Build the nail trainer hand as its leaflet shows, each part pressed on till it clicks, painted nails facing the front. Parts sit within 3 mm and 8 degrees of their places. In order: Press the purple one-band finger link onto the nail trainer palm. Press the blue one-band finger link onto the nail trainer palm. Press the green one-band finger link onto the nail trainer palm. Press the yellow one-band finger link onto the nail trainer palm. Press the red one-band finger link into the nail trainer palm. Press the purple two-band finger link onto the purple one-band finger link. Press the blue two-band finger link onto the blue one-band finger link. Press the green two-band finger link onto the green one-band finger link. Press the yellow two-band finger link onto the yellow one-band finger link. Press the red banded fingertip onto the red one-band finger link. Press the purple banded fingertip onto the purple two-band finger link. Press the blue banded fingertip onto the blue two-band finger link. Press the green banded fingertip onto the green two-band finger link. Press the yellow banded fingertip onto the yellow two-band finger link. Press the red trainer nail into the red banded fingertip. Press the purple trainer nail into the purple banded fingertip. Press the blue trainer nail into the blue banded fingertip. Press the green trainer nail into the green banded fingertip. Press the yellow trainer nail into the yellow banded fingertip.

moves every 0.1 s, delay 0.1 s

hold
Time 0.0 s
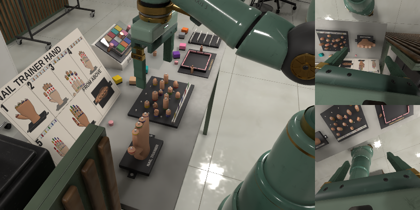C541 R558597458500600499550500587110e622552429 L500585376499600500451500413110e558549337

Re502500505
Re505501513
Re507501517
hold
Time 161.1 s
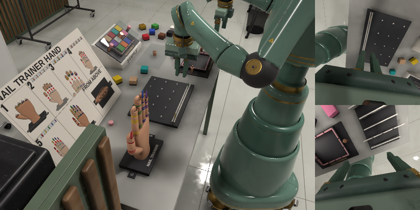C541 R580649554500600499549500587110e646605529 L525641452500600500406500533016e568596396

L520529536
L515525528
L510520519
L505515510
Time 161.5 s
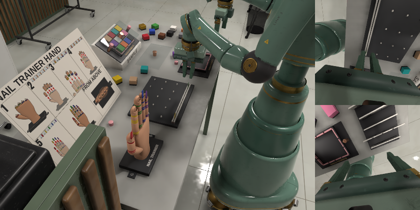C541 R580649554500600499549500587110e646605529 L533654467500600500406500533016e572600407

L502508504
hold
hold
L501500499
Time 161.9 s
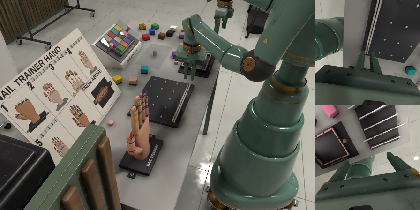C541 R580649554500600499549500587110e646605529 L533657469500600500406500533016e572600408

L501501499
L500505500
L500509500
L500512500
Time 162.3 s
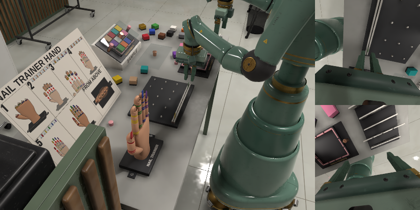C541 R580649554500600499549500587110e646605529 L533660469500600500406500533016e572600408

L501512500
L500510500
L500508500
L500504500
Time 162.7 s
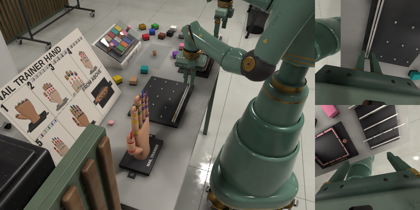C541 R580649554500600499549500587110e646605529 L533664469500600500406500533016e572601408

L500501500500500500484
L501500499
hold
hold
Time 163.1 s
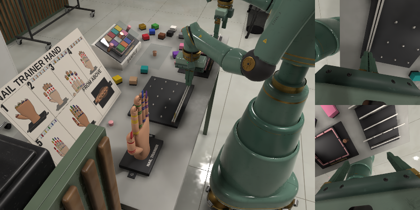C541 R580649554500600499549500587110e646605529 L533664469500600500406500533001e572601408

L500498500
L500490500
L500480499
L499473496
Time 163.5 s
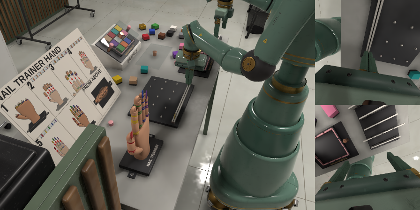C541 R580649554500600499549500587110e646605529 L533658469500600500406500533001e572600407

L496471492
L492468485
L488466477
L483464467e491490477
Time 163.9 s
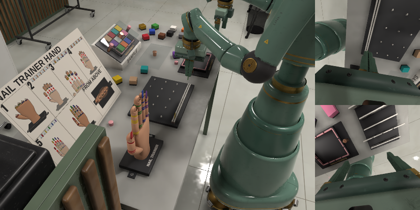C541 R580649554500600499549500587110e646605529 L530644461500600500406500533001e570598402

L480463461
L479463458
L478462457
L478463457e484473466
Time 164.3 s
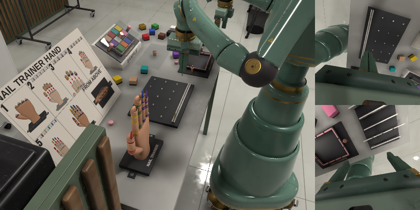C541 R580649554500600499549500587110e646605529 L521628443500600500406499533001e564590388

L478464457e486472468
L479464457e488469468
L479465458e490468470
L478467458e493470473
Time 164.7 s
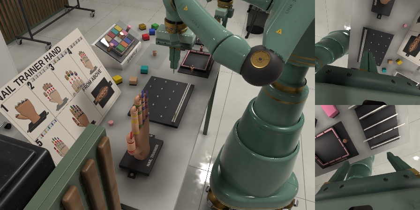C541 R580649554500600499549500587110e646605529 L511613425500600500406500533001e559578374

L479470458e496473477
L479473458e498476480
L479476458e499479484
L479480457e500484488
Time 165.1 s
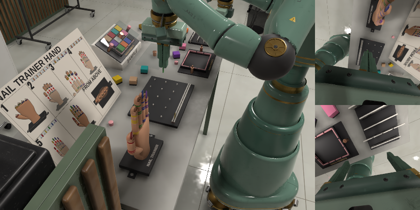C541 R580649554500600499549500587110e646605529 L502602407500600500406500533001e558567365

L479484458e500487491
L480489458e500485491
L480493459e499488494
L482497465
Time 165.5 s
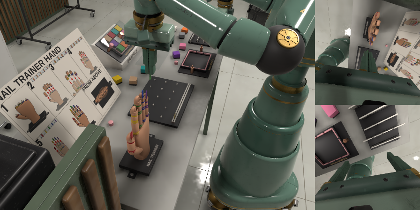C541 R580649553500600499549500587110e646605529 L494597389501600501406500533001e558562362

L487500473
L491501482
L495502489
L498501495
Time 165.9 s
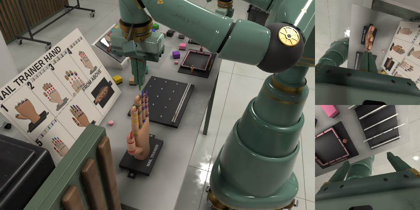C541 R580649554500600499549500587110e646605529 L490598382501600500406500533001e557562363

hold
hold
L499506500
L498512499500501501500
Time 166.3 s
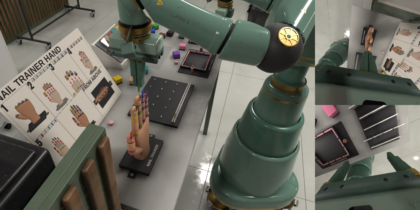C541 R580649554500600499549500587110e646605529 L490600382500600500406500533001e557563363

L499514499
L500514500e502514508
L500511500e501512507
L500509500e501509505
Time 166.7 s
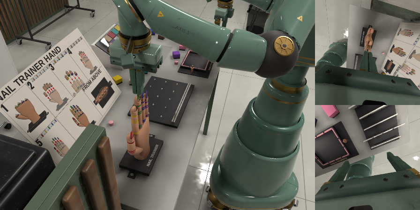C541 R580649553500600499549500587110e646605529 L489605381500600500406500534001e558568366

L500508500e501506504
L500507500e501505504
L500508500
L500509500
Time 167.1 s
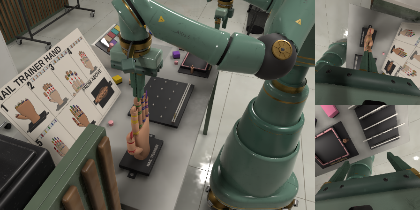C541 R580649554500600499549500587110e646605529 L489607381499600500406500534001e558570367

hold
hold
hold
L500503500
L500501500500500500515
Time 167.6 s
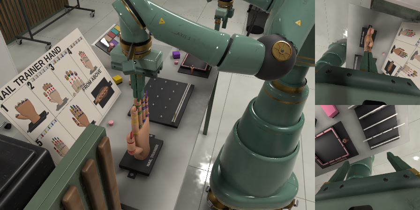C541 R580649554500600499549500587110e646605529 L490607381499600500406499534001e559570367

hold
L500500500
hold
L500497500
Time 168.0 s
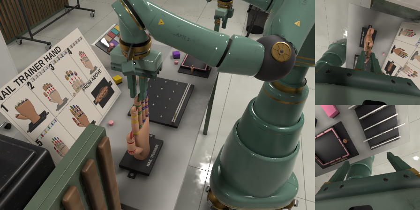C541 R580649554500600499549500587110e646605529 L489607381499600500406499534016e559570367

L500489500
L500480500
L502479502
L504482505
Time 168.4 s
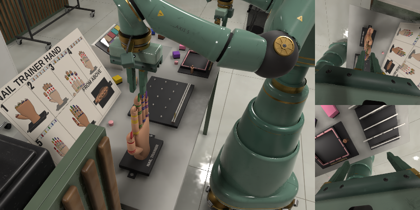C541 R580649553500600499549500587110e646605529 L490601382499600500406499534016e558565364

L507487509
L510492514e502495495
L514499520e503500497
L516504524e504503499
